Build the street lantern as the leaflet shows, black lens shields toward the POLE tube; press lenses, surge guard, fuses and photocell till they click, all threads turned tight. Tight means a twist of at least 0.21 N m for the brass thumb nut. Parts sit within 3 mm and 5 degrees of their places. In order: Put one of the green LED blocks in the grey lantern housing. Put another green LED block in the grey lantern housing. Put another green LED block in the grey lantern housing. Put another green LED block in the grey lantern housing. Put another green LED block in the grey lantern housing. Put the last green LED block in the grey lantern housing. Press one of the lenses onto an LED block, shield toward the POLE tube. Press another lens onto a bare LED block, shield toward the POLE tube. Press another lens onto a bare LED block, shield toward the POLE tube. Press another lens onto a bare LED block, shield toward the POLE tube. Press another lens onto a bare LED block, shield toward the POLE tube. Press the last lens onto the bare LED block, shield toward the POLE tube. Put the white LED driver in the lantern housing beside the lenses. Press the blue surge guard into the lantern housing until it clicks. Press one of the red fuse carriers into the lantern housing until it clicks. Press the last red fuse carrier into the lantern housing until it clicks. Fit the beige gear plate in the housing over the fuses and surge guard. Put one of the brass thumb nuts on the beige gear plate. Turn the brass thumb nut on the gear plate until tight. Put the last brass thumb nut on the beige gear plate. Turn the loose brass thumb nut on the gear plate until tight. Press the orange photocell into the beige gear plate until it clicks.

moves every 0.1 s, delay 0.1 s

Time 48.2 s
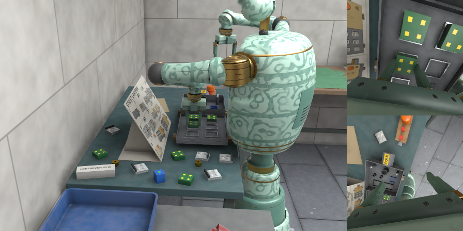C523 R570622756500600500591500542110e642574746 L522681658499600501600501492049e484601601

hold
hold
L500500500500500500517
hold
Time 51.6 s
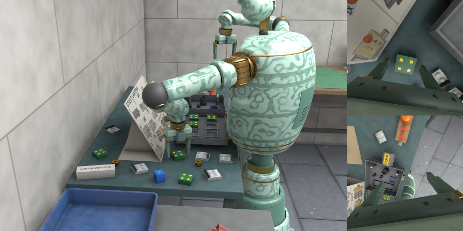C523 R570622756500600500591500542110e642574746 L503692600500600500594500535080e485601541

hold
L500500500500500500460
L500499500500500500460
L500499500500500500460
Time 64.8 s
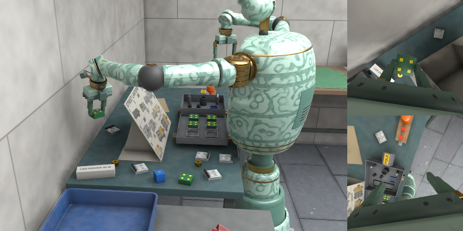C523 R570622756500600500591500542110e642574746 L417641603483597520575500566049e482586545

hold
hold
B500500501
B497496507
B492490519
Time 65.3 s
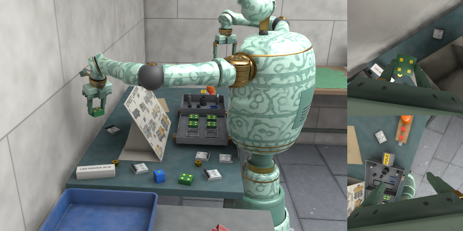C523 R570622756500600500590500543110e641574746 L417641603483597520575500566049e482586545

B486482534
B482475546
B478470557
L501499500 B474465566
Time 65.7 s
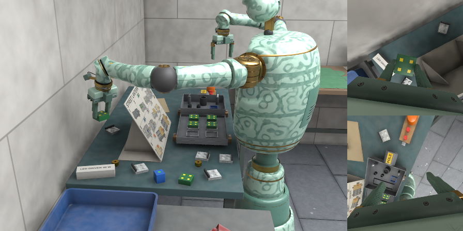C523 R565622755500600500586500552110e636574755 L429641588481597518567499574049e503586535

B473462571
B472460573
B472460574
B473462570
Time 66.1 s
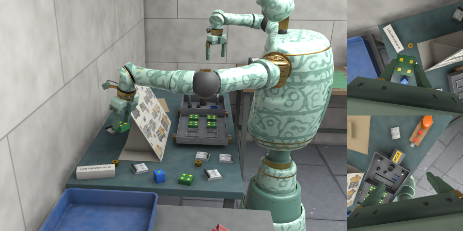C523 R555622753500600500573500568110e624574767 L456641560478597514551499586049e541586524

B476467562
B479471554
B484478541
B489485529
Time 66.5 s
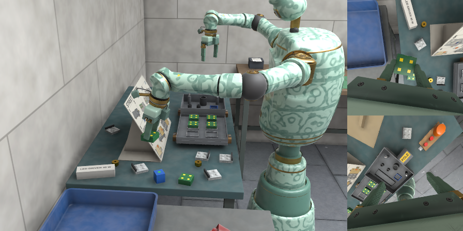C523 R547622749500600500560500580110e614574774 L483641543475596510535500594049e569586521

B494492516
hold
hold
hold
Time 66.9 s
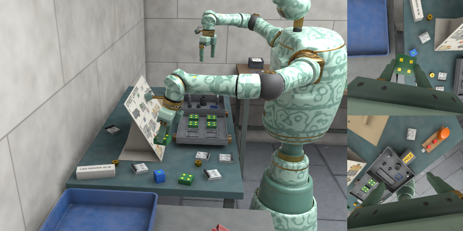C523 R545622748500600500557500582110e612574775 L489641539475597509531500595049e574586521

hold
hold
hold
hold
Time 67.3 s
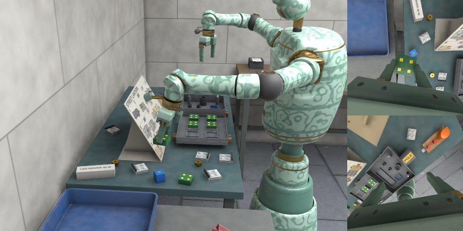C523 R545622748500600500557500582110e612574775 L489641539475597509532500595049e574586521

L506503518500498500500
L513507537500497500500
L518510550500496500500
L519511552500496500500
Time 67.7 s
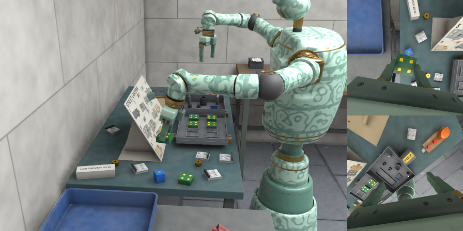C523 R545622748500600500557500582110e612574775 L493644551475597507528500596049e574586521

L519513554500497500500
L519513554500497499500
L518512554501497499500e485497515
L518512554501497500500
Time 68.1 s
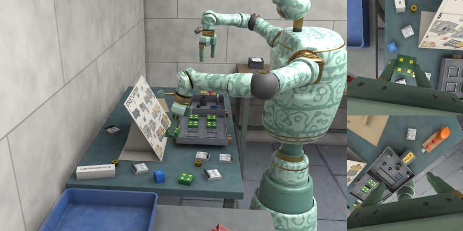C523 R545622748500600500557500582110e612574775 L500649574475597506523500597049e570586525

L519513554500497500500
L519515553500496500500
L518514553500496500500
L518515553501497500500
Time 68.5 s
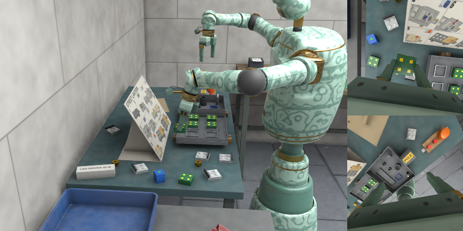C523 R545622748500600500557500582110e612574775 L507655596474597504518500598049e561586536

L519516553501497500500
L519517553500497500500
L518518551500496500500
L517520550500496500500
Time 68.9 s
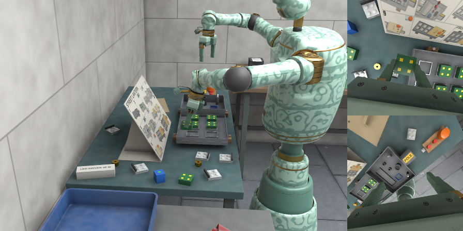C523 R545622748500600500557500582110e612574775 L515663619474597503513500599049e552589552

L517522548500497500500e486510545
L515524542500497500500e490512541
L511524528e495514528
L505520514501499501500
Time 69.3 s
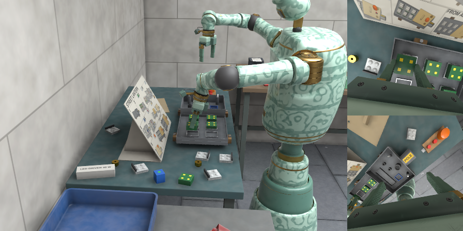C523 R545622748500600500557500582110e612574775 L520673636475597501508501600049e548594568

L501512503
L501504500
hold
hold
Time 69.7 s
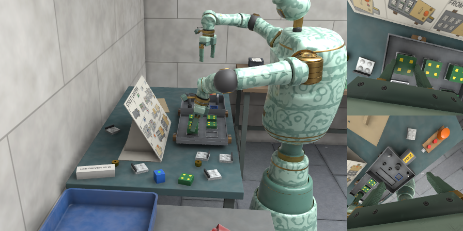C523 R545622748500600500557500582110e612574775 L521676637474596502508500600049e548597569

hold
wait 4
L500501498498499502500
L500503497496499504500
L500505498
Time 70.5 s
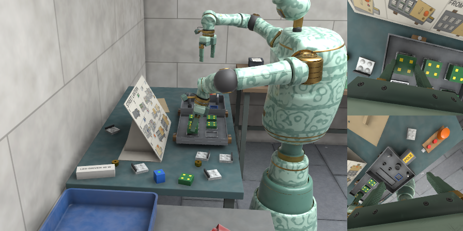C523 R545622748500600500557500582110e612574775 L521676636472596500508502600049e548597570

L500505500
L501504501
L502503501
L501504500502500498500
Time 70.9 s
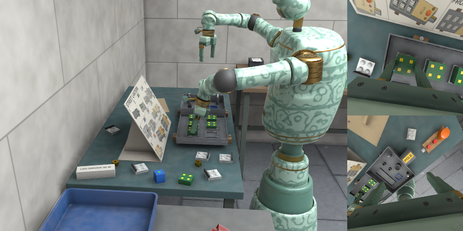C523 R545622748500600500557500582110e612574775 L521678636471596498507504600049e548598571

L500506499504500496500
L500504499503500496500
L500502499
hold
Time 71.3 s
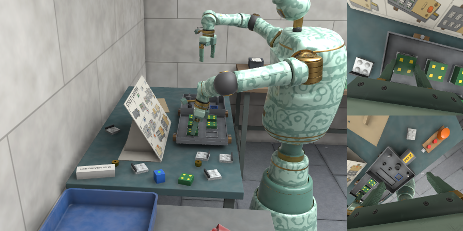C523 R545622748500600500557500582110e612574775 L521680636475597502508500600049e548600569

L500500500500500500500
L500501500500500500517
hold
hold
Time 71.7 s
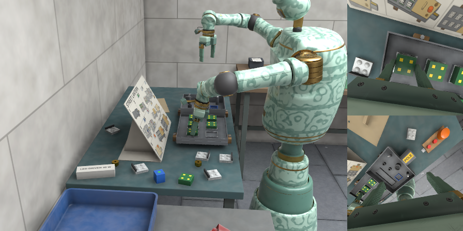C523 R545622748500600500557500582110e612574775 L520681636475597502507500600066e548600569

hold
L500496499
L500485499
L500475497500498499500
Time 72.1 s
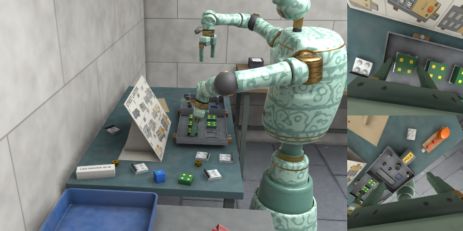C523 R545622748500600500557500582110e612574775 L520678636475597502508500600066e548599569

L500475486500491498500
L498481473499484497500
L496490463500481496500
L495497458500481496500
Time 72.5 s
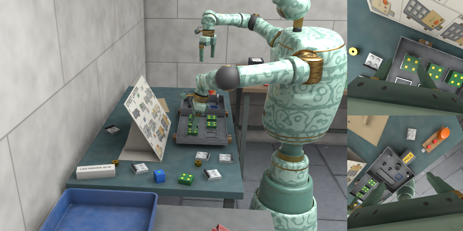C523 R545622748500600500557500582110e612574775 L520670627478598498489500599066e549592562

L495501455500481496500
L495503454500480496500
L495505453501480496500
L495506453501480497500
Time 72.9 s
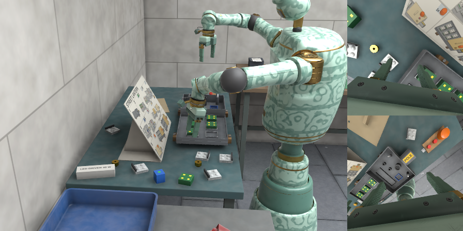C523 R545622748500600500557500582110e612574775 L518672608485599494462500592066e553591549

L495507453501481497500
L495507454502481497500
L495508453502480497500
L495508453502480497500
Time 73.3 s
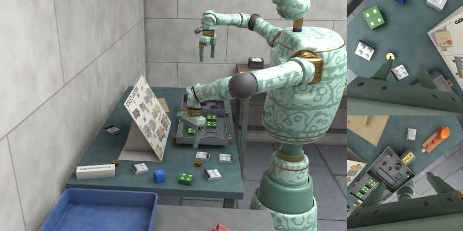C523 R545622748500600500557500582110e612574775 L515675588491599493437500578066e560592538

L495509454502480497500
L495509455503481497500
L495509455503481498500e514501483
L495509458503481498500
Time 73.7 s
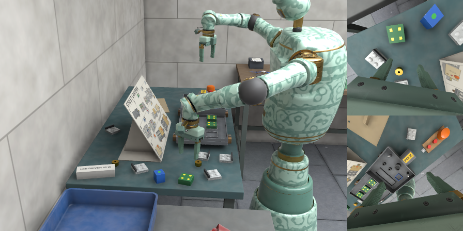C523 R545622748500600500557500582110e612574775 L514679569497600496418500557066e566594529

L495508461502481498500
L496508466502482498500
L496505476502486499500
L498503486502491500500
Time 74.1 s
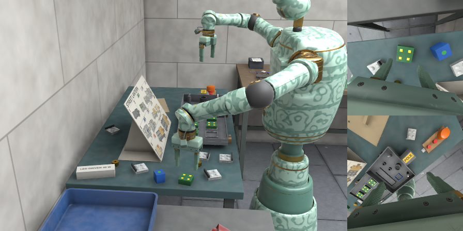C523 R545622748500600500557500582110e612574775 L512682555500600499406500535066e570595526

L500501494501495500500
hold
hold
hold
hold
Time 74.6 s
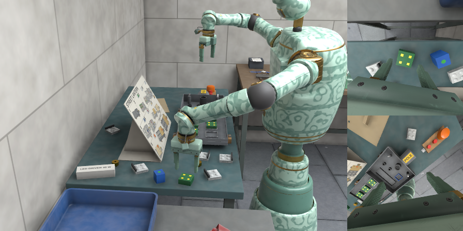C523 R545622748500600500557500582110e612574775 L512682554500600500405500531066e570595525

L500507500
L500516500
L501520500
L501517500
L500512500
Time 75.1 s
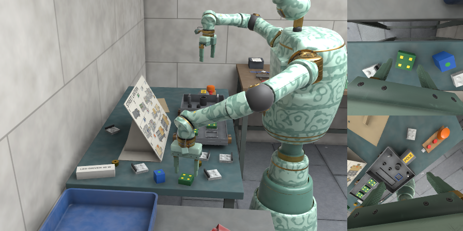C523 R545622748500600500557500582110e612574775 L512689554500600500405500531066e569599527

L500509500
L500505500
hold
hold
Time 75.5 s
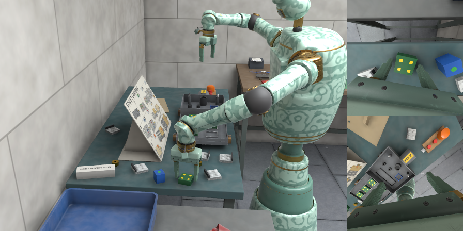C523 R545622748500600500557500582110e612574775 L512692553500600500405500531066e569600528

L501499500500500500460
L501499500500500500460
L501499500500500500460
L500499500500500500490
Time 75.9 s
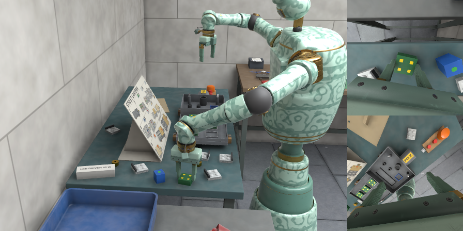C523 R545622748500600500557500582110e612574775 L512692553500600500405500531049e569600528

L500500500500500500490
L500500500500500500490
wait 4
L501485500
L501471501500501500500
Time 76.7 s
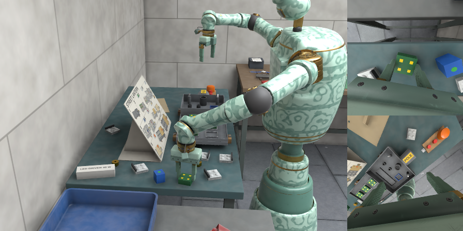C523 R545622748500600500557500582110e612574775 L512690553500600500405500531049e569600527

L504464510500507500500
L509466521500514500500
L514472533500519500500
L517479540500520500500
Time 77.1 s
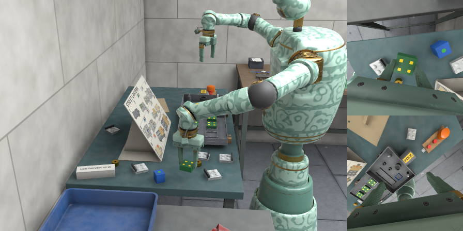C523 R545622748500600500557500582110e612574775 L515677561500600500411500547049e571593525

L518485544500520500500e490490509
L519488547500521499500
L520490547500521499500
L520491548500521500500
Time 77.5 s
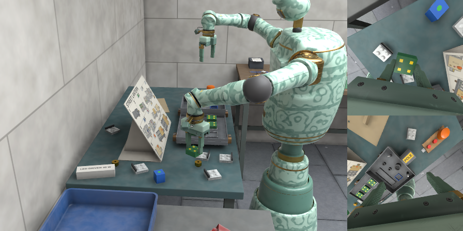C523 R545622748500600500557500582110e612575775 L522671580500600500429500570049e566590529

L520492548501520500500
L520494548501520500500
L519495547500520500500
L519496547500521500500
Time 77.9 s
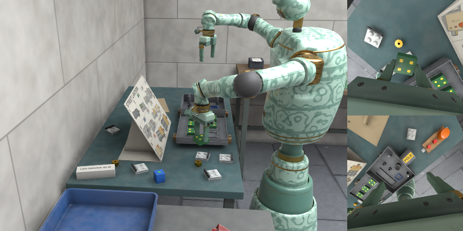C523 R545622748500600500557500582110e612575775 L530669600500600500452500588049e559589539

L520497547500521499500
L520500547501521499500
L518502545501520500500
L518504544501520500500
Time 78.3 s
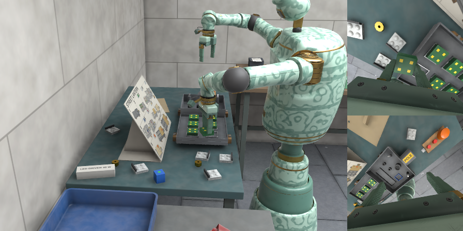C523 R545622748500600500557500582110e612575775 L537669620500600500481500598049e552590553

L517508540500519500500
L515511534500518500500
L510515522501513500500
L504516510501508500500
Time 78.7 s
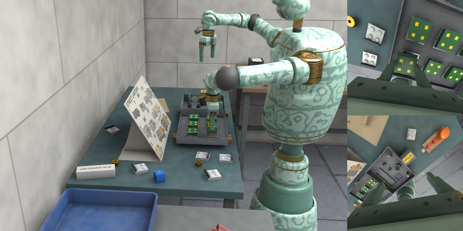C523 R545622748500600500557500582110e612575775 L543674634500600499505500600049e548595566

L501511503
hold
L501500500
hold
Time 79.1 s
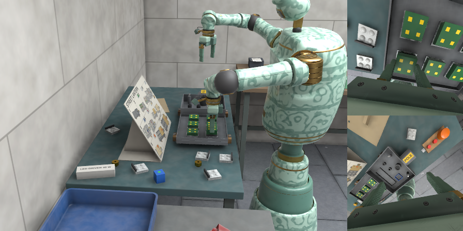C523 R545622748500600500557500582110e612575775 L543677635500600500508500600049e548597567

hold
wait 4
L500501500502500498500
L500502500504500496500
L500504500504500496500
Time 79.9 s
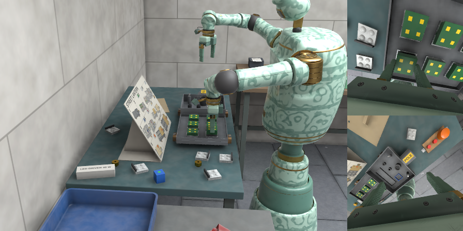C523 R545622748500600500557500582110e612575775 L543677635502600502508498600049e549598565

L500505500
L500505499500500500500
L499503498499500501500
L500504499497500503500
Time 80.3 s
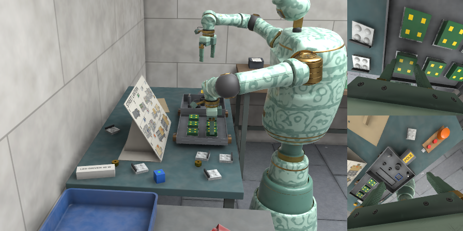C523 R545622748500600500557500582110e612575775 L543679634504600504508496600049e549600565

L501506500496500505500
hold
hold
L500500500500500500500
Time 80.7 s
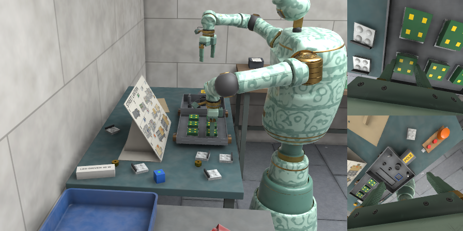C523 R545622748500600500557500582110e612575775 L543681634500600500508500600049e548600567

hold
L500501500500500500517
hold
hold
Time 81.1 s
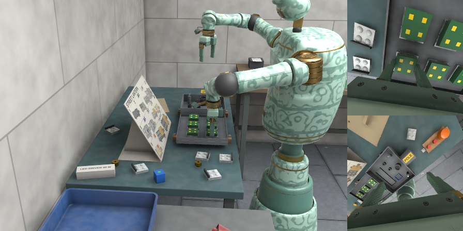C523 R545622748500600500557500582110e612575775 L543681635500600500508500600066e548600567

L501499500
L501497500
L500486500
L500475496500499500520
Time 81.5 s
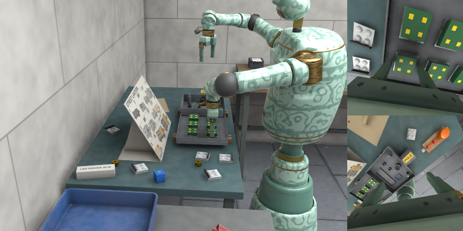C523 R545622748500600500557500582110e612575775 L543680635500600500508500600066e548599567

L499474480500497500500
L498481463500494500500
L496492451500492500500
L496501445500492500500
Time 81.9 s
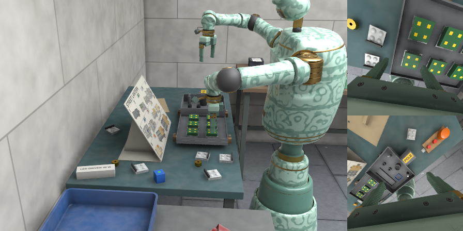C523 R545622748500600500557500582110e612575775 L542671624500600500502500600086e551592554

L496507444500493500500
L496510444499493500500
L496511445499493500500
L496512445500493500500
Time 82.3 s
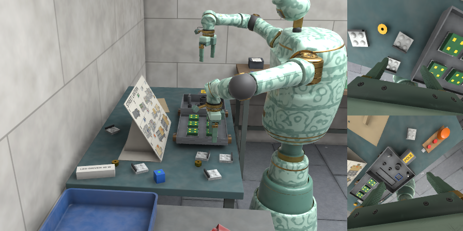C523 R545622748500600500557500582110e612575775 L541674601500600500491500600086e562594534

L496513445500493500500
L496514447499493500500
L496514448499493500500
L496513452500493500500
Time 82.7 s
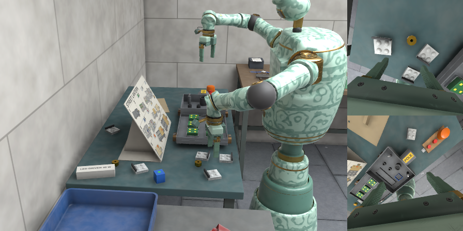C523 R545622748500600500557500582110e612575775 L539680579500600500481500598086e575596521

L497510463500494500500
L498507474499495500500
L499503487
L500501496
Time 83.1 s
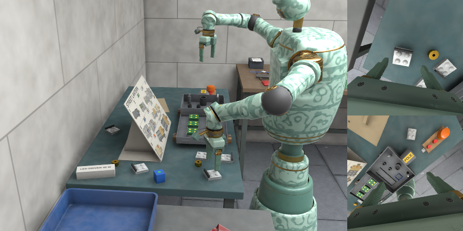C523 R545622748500600500557500582110e612575775 L538684564500600500474500596086e581596516

hold
hold
hold
L500508500
L500516499
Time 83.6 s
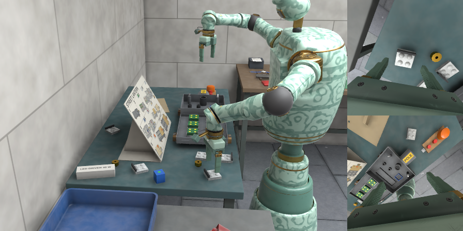C523 R545622748500600500557500582110e612575775 L538684564500600500474500596086e581597516

L501520499
L501518499
L501514500
L500510500
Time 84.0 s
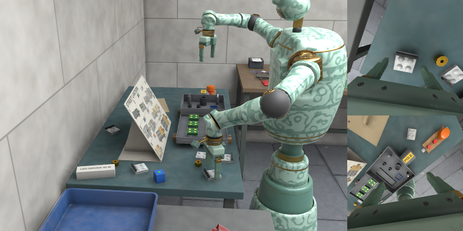C523 R545622748500600500557500582110e612575775 L538692564500600500474500596086e580600518

L500505500
hold
hold
L501499500501499500460
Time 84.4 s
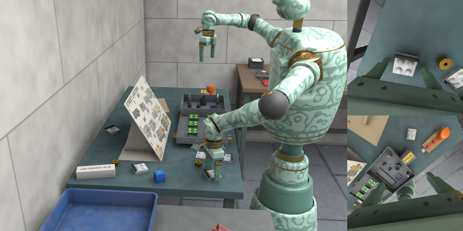C523 R545622748500600500557500582110e612575775 L538694564500600500474500596086e579601518

L501500500501499500460
L500500500500500500460
L500500500500500500460
L500500500500500500490
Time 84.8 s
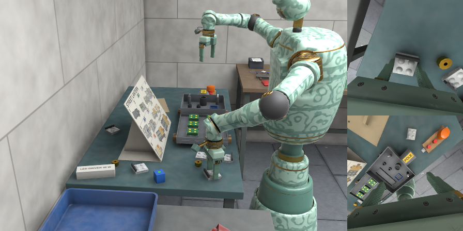C523 R545622748500600500557500582110e612575775 L538694564500600500473500596055e579601518

L500500499500500500490
L500500500500500500490
hold
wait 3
L501487500
